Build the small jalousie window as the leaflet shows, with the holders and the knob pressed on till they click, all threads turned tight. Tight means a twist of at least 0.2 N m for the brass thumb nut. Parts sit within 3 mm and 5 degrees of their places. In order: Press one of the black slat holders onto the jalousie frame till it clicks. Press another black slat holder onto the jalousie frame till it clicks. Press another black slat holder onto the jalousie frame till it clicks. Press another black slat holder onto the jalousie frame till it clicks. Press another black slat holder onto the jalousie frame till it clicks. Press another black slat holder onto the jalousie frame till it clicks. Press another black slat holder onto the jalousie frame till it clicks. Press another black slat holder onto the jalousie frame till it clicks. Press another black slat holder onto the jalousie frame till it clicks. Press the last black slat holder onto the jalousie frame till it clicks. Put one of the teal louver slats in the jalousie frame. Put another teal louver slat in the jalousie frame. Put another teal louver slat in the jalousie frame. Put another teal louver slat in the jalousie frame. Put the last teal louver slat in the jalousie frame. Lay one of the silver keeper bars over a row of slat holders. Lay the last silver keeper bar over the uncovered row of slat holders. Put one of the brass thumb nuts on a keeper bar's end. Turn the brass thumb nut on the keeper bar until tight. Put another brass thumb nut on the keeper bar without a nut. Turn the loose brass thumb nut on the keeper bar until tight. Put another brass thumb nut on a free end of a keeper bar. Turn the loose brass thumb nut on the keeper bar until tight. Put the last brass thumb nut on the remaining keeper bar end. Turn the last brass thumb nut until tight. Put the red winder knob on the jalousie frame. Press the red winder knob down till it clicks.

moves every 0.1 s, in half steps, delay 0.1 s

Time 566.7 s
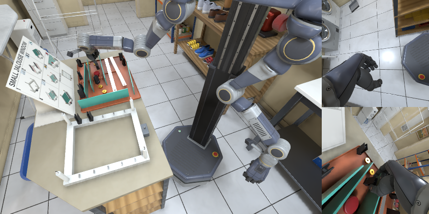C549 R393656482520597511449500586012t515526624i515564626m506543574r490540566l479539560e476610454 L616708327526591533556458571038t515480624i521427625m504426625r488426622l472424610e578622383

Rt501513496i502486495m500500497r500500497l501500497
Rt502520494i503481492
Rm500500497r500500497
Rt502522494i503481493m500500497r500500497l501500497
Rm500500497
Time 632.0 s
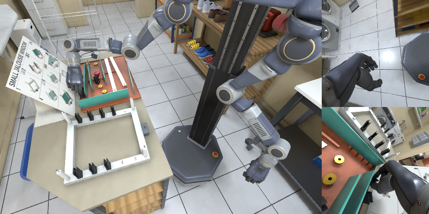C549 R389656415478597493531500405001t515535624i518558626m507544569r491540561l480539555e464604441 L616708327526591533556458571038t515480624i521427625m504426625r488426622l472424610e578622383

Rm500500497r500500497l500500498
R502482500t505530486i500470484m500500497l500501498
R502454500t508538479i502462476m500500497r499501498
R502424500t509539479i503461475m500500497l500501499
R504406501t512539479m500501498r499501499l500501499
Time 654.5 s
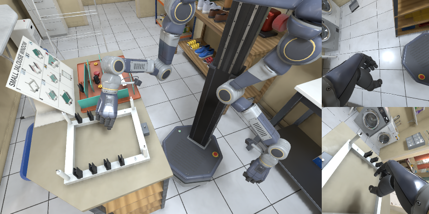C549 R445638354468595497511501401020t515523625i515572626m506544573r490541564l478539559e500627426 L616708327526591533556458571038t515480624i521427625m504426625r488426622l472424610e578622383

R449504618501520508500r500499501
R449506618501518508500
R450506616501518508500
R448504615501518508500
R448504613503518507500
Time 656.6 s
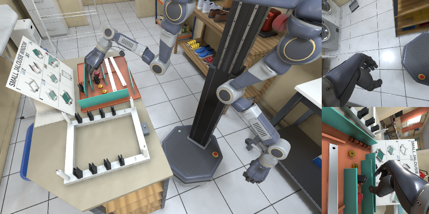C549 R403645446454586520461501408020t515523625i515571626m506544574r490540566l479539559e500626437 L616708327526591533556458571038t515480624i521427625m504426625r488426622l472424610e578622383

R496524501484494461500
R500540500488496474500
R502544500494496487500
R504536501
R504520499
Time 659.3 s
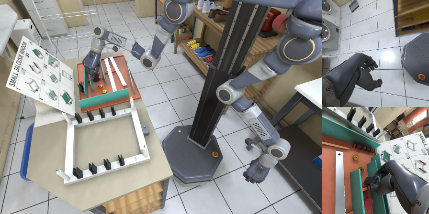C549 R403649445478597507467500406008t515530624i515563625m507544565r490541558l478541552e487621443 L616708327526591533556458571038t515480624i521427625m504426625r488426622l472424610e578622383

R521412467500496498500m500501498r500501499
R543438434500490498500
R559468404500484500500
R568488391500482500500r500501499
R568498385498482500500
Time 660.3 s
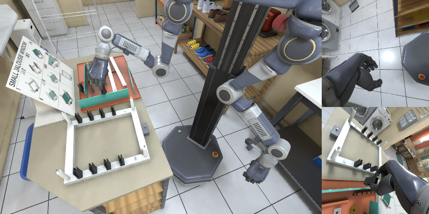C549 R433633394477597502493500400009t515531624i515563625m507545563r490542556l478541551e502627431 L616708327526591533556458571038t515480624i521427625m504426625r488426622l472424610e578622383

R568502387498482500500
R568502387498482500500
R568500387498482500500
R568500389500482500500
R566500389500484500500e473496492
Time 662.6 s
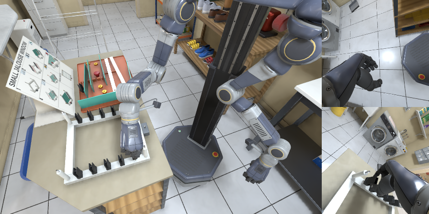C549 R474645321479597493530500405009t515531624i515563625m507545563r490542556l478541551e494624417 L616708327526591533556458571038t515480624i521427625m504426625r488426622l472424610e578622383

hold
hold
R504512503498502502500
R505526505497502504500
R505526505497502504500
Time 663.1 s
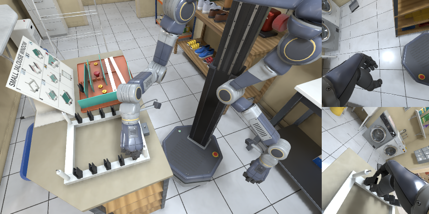C549 R475648322478597492529499404009t515531624i515563625m507545563r490542556l478541551e496625419 L616708327526591533556458571038t515480624i521427625m504426625r488426622l472424610e578622383

R504518503
R502510502
hold
hold
R499512504
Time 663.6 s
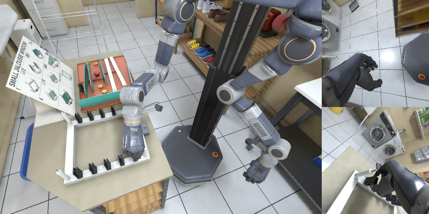C549 R475650322477597491529498404008t515531624i515563625m507545563r490542556l478541551e498625420 L616708327526591533556458571038t515480624i521427625m504426625r488426622l472424610e578622383

R499520506
R501524508t507538481r499501500
R500530510
R498536516t506538481
R495538521
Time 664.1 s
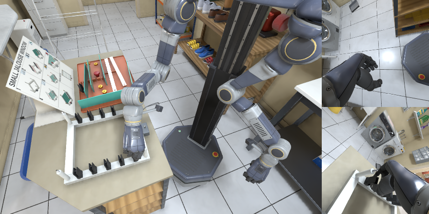C549 R475651322476596489529496404008t514532623i515564625m507545563r490543556l478541551e499626421 L616708327526591533556458571038t515480624i521427625m504426625r488426622l472424610e578622383

R495538519
hold
hold
hold
R501514506t503517494i504475493
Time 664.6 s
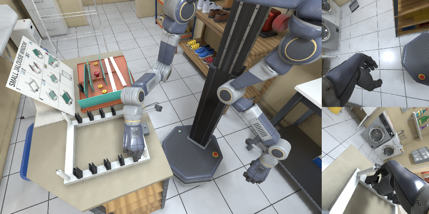C549 R474653323476596488529495404005t514537622i514569625m507545563r489543556l478541551e501626422 L616708327526591533556458571038t515480624i521427625m504426625r488426622l472424610e578622383

R502500498t500499500i500499500
R503496496t500499500i500501500
R502494500t500499499i500503500
R502492500t500499499i500504500
R502486498t500490500i500507500m500499503r500499502l500499501
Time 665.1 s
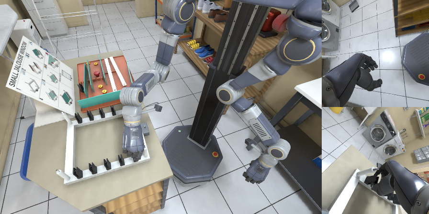C549 R474652323477597491529498404011t514532623i514571626m507545563r489543556l478541551e499626421 L616708327526591533556458571038t515480624i521427625m504426625r488426622l472424610e578622383

R502468498t501488501i500505500m500499506r500500504l501497503
R502448500t501489502i500501500r500499505l501498505
R502440502t501495501i500497500m500500506r501497505
R502448502i501497500m499500505r501497504
R502470502m499499505r500498503l500501503
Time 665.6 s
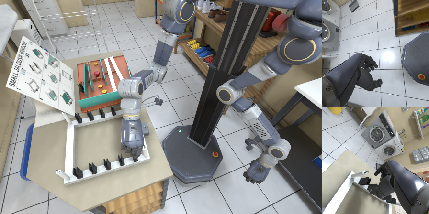C549 R475640323477597491529498404024t515520624i515574626m507544571r490540563l479539556e494624417 L616708327526591533556458571038t515480624i521427625m504426625r488426622l472424609e578622383

R500490502m500500502r500500502
Rm500500502r500500502l500500503
hold
R502500502r500500502
hold
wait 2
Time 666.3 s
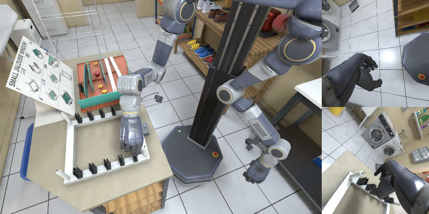C549 R475638323477597492529499404023t515520624i515573626m506544574r490540566l478539559e493624417 L616708327526591533556458571038t515480624i521427625m504426625r488426622l472424610e578622383

hold
B501502495
B505509481
R502500500 B509517463
B512522451
B512521451
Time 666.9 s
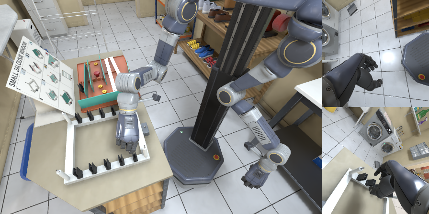C549 R469638326476597494519498402023t515520624i515573626m506544574r490540566l478539559e497624418 L610708317529591530563458565038t515480624i521427625m504426625r488426622l472424610e578622376

B510517462
B505509480
hold
hold
hold
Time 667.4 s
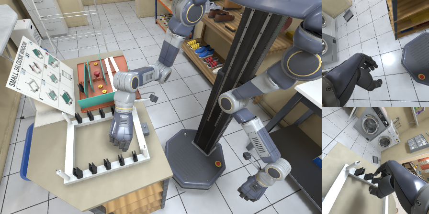C549 R465638329476597495512498401023t515520624i515573626m506544574r490540566l478539559e500624418 L605708309531591528568458560038t515480624i521427625m504426625r488426622l472424610e577622370

hold
hold
hold
hold
hold
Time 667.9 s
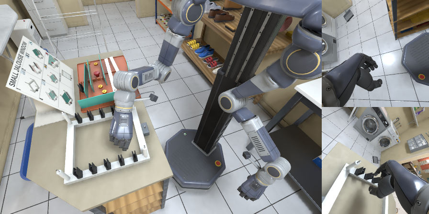C549 R465639328476597496512499401023t515520624i515573626m506544574r490540566l478539559e500624418 L605708309531591529567457560038t515480624i521427625m504426625r488426622l472424610e577622370

hold
R480500526500516502500i499498500
R459502551502536504500t501504500i500495499r500500499
R439502575504552506500t502515497i502483496m500500498r500501498l501500499
R425502589504562508500t501504500i501494499m500499500r500501500l501500500
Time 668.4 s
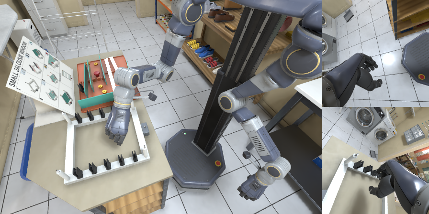C549 R457639339473596503489500401016t515525624i516568625m506544574r490540566l478539559e505626421 L605708309531591529567458560038t515480624i521427625m504426625r488426622l472424610e577622370

R422502597504566508500t501513497i502487497m500500498r500501498l500500499
R420502597504566508500t499493502i498509502m500500501r500500501l500500501
R418504597506568506500
R416504597506568506500m500500502
R416504597506568506500
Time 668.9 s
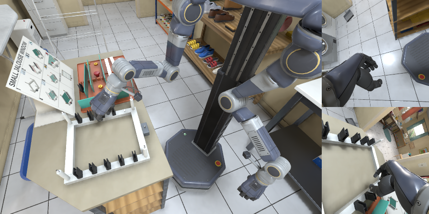C549 R435640366476594524432501427017t515524624i515570625m506544574r490540566l479539560e510627424 L605708309531591528567458560038t515480624i521427625m504426625r488426622l472424610e577622370

R416502599508568506500i500501500
R414502599508568506500
R414502597508568504500e444482495
R414502597510566502500
R414502599510566502500
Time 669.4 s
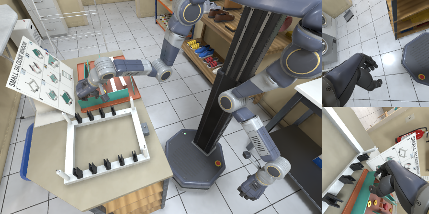C549 R412641393495591541402502482019t515523625i515570625m506543574r490540566l479539560e497623422 L605708309531591528567458560038t515480624i521427625m504426625r488426622l472424610e577622370

R414502599510568502500
R414502599510568502500
R419502593508562502500
R427502585508556500500
R441508569506546500500
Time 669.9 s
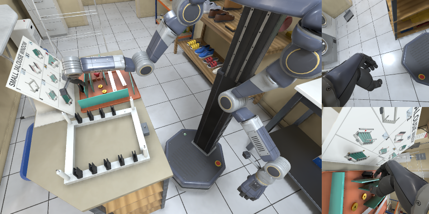C549 R390642420521587544409501542019t515523625i515570625m506543574r490540566l479539560e475608417 L605708309531591528567458560038t515480624i521427625m504426625r488426622l472424610e577622370

R461518547504532502500
R480516526502516502500
hold
hold
R504498498500500500500
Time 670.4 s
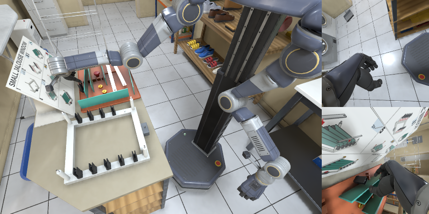C549 R384645426528587541417500555019t515523625i515570625m506543574r490540566l479539560e467600416 L605708309531591528567458560038t515480624i521427625m504426625r488426622l472424610e577622370

hold
hold
hold
R502498500
R502504500
R504526498500496502500
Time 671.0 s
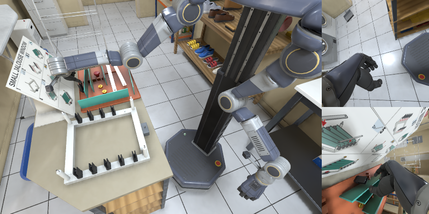C549 R384646426528587541417500555019t515523625i515570625m506543574r490540566l479539560e467600416 L605708309532591528567458560038t515480624i521427625m504426625r488426622l472424610e577622370

R504544496500492502500
R504548498
R504536500
R502518500
hold
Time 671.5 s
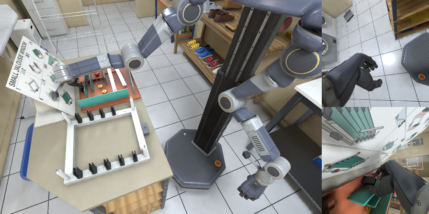C549 R384656426526587542415500552019t515523625i515570625m506543574r490540566l479539560e468601415 L605708309532591528567458560038t515480624i521427625m504426625r488426622l472424610e577622370

hold
hold
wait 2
R504496500
hold
hold
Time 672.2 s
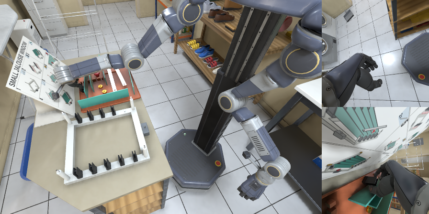C549 R384656426526587542415500552019t515523625i515570625m506543574r490540566l479539560e468602415 L605708309532591528567458560038t515480624i521427625m504426625r488426622l472424610e577622370

Rt500503500i500499500
Rt500506500i500496500
hold
Rt500505500i500496500
Rt500505500i500496500
Rt500501500i500499500
Rt501507498i501492498m500500498r500500499l500500499
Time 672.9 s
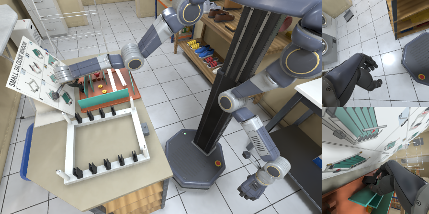C549 R384656426526587542415500552011t515529625i515567626m506543574r490540566l479539560e468602415 L605708309532591528567458560038t515480624i521427625m504426625r488426622l472424610e577622370

Rt501513496i502486496m500500497r500500497l500500497
Rt502518494i503482494m500500497l501500497
Rm500500497r500500497
Rt501518494i502483494m500500497r500500497l501501498
Ri502482494m500500497l500500498
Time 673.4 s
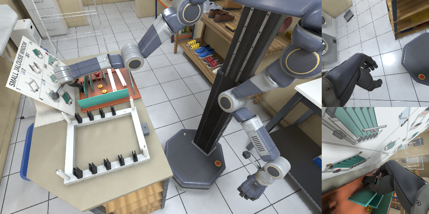C549 R384656426526587542415500552009t515531624i516565625m506544571r490540563l479539557e468602415 L605708309532591528567458560038t515480624i521427625m504426625r488426622l472424610e577622370

Rt502518494m500500497r500500497l500500498
Rt503519494i503481494m500500497r500500497l500500498
R502476500t504531487i505470487m500500497l500501498
R504444500t505538481i507463481m500500497r499501498l500501498
R512420496500492500500t505539481m500500497r499501498l500501498
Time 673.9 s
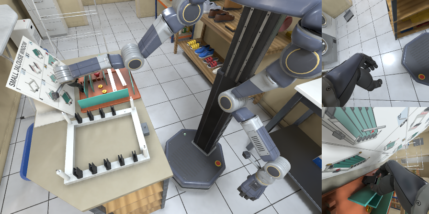C549 R384653426526587542415500552008t515531624i516564625m506544566r491540559l479540553e469602416 L605708309532591528567458560038t515480624i521427625m504426625r488426622l472424610e577622370

R524410490502480500500i507463481m500501498
R542430479502464500500m500501498r500501498e542546525
R558462469500450498500e564560531
R567484465500442498500
R579492459500430500500
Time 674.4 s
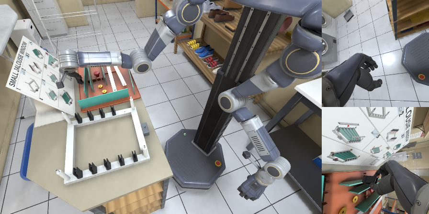C549 R393636420511587548403500523008t515532624i515564625m506545563r490542556l478541552e483616423 L605708309532591528567458560038t515480624i521427625m504426625r488426622l472424610e577622370

R591496453500416500500r500502499l500501499
R599496450500410500500
R599496450500410498500
R597496452500410498500
R593498453500410500500
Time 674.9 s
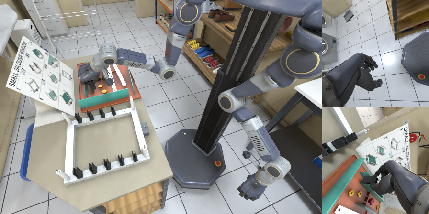C549 R415636409477587544411500454008t515532624i515564625m506545563r490543556l478542551e510627427 L605708309531591528567458560038t515480624i521427625m504426625r488426622l472424610e577622370

R593498455500410500500
R593496457498410500500
R591496457498410498500
R589500457500410498500
R581512461500416498500
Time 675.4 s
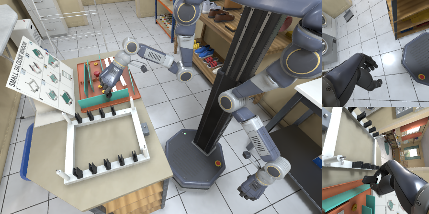C549 R442635393450586508484500401008t515532624i515564625m506545563r490543556l478542551e532628425 L605708309531591528567458560038t515480624i521427625m504426625r488426622l472424610e577622370

R571530465500426498500
R548546477500452498500
R522554492500478498500
R506540500
R502516502
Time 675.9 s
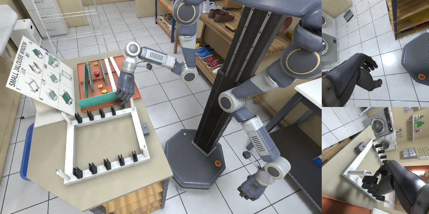C549 R455645386452587485530501405008t515532624i515564625m506545563r490543556l478542551e537627423 L605708309531591528567458560038t515480624i521427625m504426625r488426622l472424610e577622370

hold
hold
hold
R500512502500502498500
R500524504502504496500
R502524504502502496500
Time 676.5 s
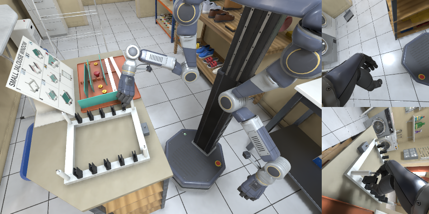C549 R454647386453587486529500404008t515532624i515564625m506545563r490543556l478542551e537627423 L605708309531591528567458560038t515480624i521427625m504426625r488426622l472424610e577622370

R502518502
R500510500
R502506502
hold
hold
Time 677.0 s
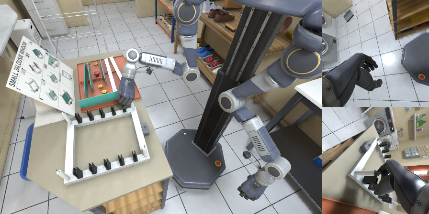C549 R455650386454588487529501404007t514532624i515564625m506545563r490543556l478542551e538627423 L605708309531591528568458560038t515480624i521427625m504426625r488426622l472424610e577622370

R500512502
R500518504
R502522508
R500528510
R498532512
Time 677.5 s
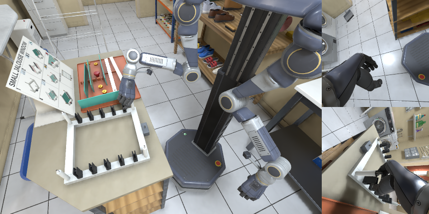C549 R455651386453587486529500404007t512533623i515565625m506545563r490543556l478542551e539627423 L606708309531591529568458560038t515480624i521427625m504426625r488426622l472424610e577622370

R496534514
R494532512
R498528510
hold
hold
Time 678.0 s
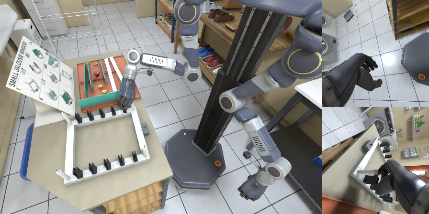C549 R455652387453587485529499404006t512534623i515566625m506545563r490543556l478542551e540627423 L606708309531591529568458560038t515480624i521427625m504426625r488426622l472424610e577622370

R500512504t504519493i504479493
R500500500t501500500i500499500
R500496498t500499500i500502500
R502494500t500498500i500503500
R502492500t500498500i500503500
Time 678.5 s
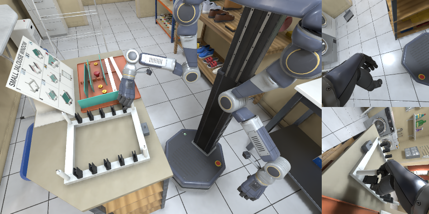C549 R454652387454588487529500404011t512531624i515569625m506545563r490543556l478542551e539627423 L605708309532591528567458560038t515480624i521427625m504426625r488426622l472424610e577622370

R502490498t500492500i500505500m500499503r500499502l500499501
R502482500t502490500i500505500m500499506r500496504l501497503
R502472502t502492500i500502500m500500507r500499505l500499504
R502470502t502497500i500499500m500500506r500497505l500499503
R502474502m500500506r500500506l500499506
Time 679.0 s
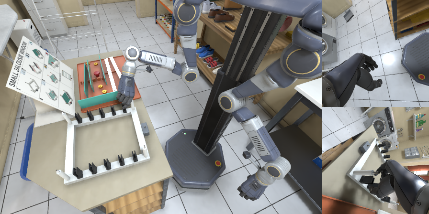C549 R455646387454588487529501404022t514521624i515573625m506544570r490541560l478540554e537627424 L605708309531591528567458560038t515480624i521427625m504426625r488426622l472424610e577622370

R502484500
Rr500501503
Rr500500502
R500500502
Rt501500501
Rt501497502i501505502m499500505
Rt500487502i501515502m499503521
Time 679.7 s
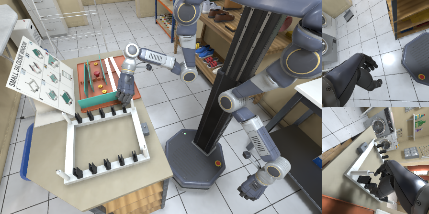C549 R455644387454588487529501404021t515521624i515572625m507543574r490540566l478539559e536628424 L605708309531591528567458560038t515480624i521427625m504426625r488426622l472424610e577622370

Rt500475501i503525501m498525543
Rt500471498i505525498m498548545
Rt500478497i506519497m501558530
Ri506509497m502539509
Rm502521501
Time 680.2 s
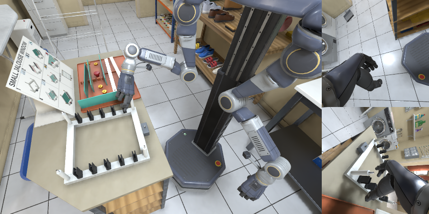C549 R455644387454588487529501404092t515490624i521602626m505593626r490540566l478539559e536628424 L605708309531591528567458560038t515480624i521427625m504426625r488426622l472424610e577622370

hold
R500496502t500504501i501498500m500494500
R484484512502498492500t500512501i501491500m500489500
R462474523506498484500t500515501m500489500
R433480537510496472500t500513500m500488500e365496536
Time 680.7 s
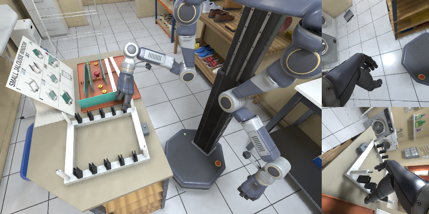C549 R452642388458590488529501404085t515496625i524595627m506596625r490540566l478539559e526628426 L605708309531591529568458560038t515480624i521427625m504426625r488426622l472424610e577622370

R411492549511492460500t500511500i500493499m500488500
R403498558513492458500t500513500i500490500m500488500
R405498553513492460500t500513500i500489500m500488500
R423502543511494466500t500511500i500489500m500488500
R448512529510496478500t500509500i500489500m500488500
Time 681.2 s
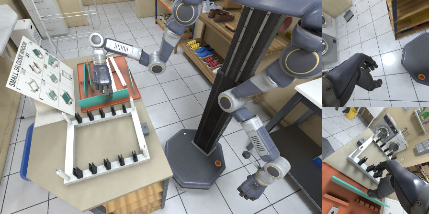C549 R429641402493600497536500407050t515515624i524582626m506579626r490540566l478539559e486617435 L605708309532591528567458560038t515480624i521427625m504426625r488426622l472424610e577622370

R472516516506498488500t500509500i500488500m500488500
R490508508t500509500i500487500m500489500
Rt500510500m500494500
Rt500503500i500493500m500496500
Rt500504500i500496500
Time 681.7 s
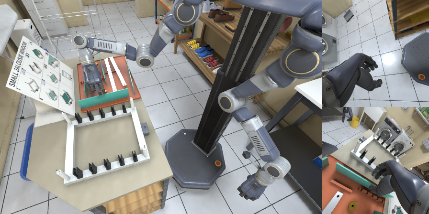C549 R424644405502600500537499407023t515527625i524566626m506564626r490540566l478539559e481613436 L605708309531591528567458560038t515480624i521427625m504426625r488426622l472424610e577622370

Rt500503499i499496499m500497499
Rt501513496i499492497m500493497r500500498l501501498
Rt500502500i500499500m501500500r499500500l501500500
Ri500502501m500502501
R504512500r500500501
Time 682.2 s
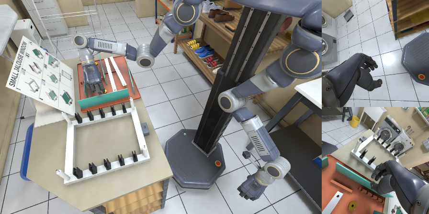C549 R424644405502600500537500407008t515536623i524559625m506559624r490540565l479539558e481613436 L605708309532591528567458560038t515480624i521427625m504426625r488426622l472424610e577622370

R506536500l500500501
R506550500
R504548500502500500500
R502534500
R502514500
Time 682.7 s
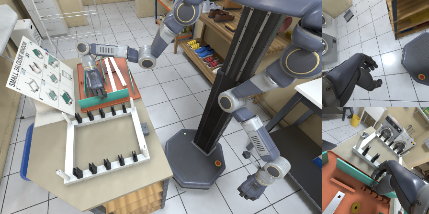C549 R424654405502600501537500407015t515532624i523562626m506562626r490540566l479539560e484615436 L605708309532591528567458560038t515480624i521427625m504426625r488426622l472424610e577622370

hold
R504498500
hold
Rt500506500i500494500m500495500
hold
